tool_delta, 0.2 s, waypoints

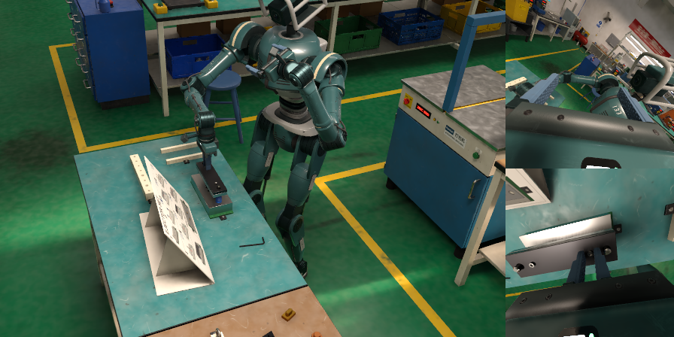R -137 1244 1732, 0 100 -1, -39 1 92, 17. L 60 759 1685, -56 11 82, 72 -41 55, 110. Base. Camera 1367, 2 59 81, 100 -4 0

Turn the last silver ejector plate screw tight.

R502501501500500443501 L500499501 B500500500
